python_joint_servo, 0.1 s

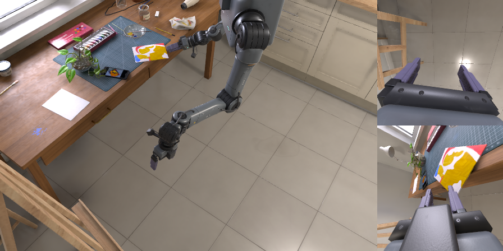R joints -48 27 -7 109 19 5 75, 319 -348 69, 93 -3 -35, -30 -62 -73, 40. L joints 4 -1 31 101 21 -98 76, 412 460 93, 16 -2 -99, -79 -60 -11, 94. Torso joints 486. Base. Camera 429 1268 1344, -10 -62 -78, -99 11 3
right.servo_j([-0.831, 0.466, -0.116, 1.909, 0.338, 0.084, 1.309])
right.gripper.move(0.040)
left.servo_j([0.077, -0.015, 0.540, 1.761, 0.362, -1.706, 1.319])
left.gripper.move(0.094)
torso.move(0.486)
base.move(0.000, 0.000, 0.000)

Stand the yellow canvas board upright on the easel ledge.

right.servo_j([-0.798, 0.309, -0.099, 1.734, 0.365, 0.367, 1.535])
left.servo_j([0.078, -0.014, 0.539, 1.760, 0.362, -1.706, 1.320])
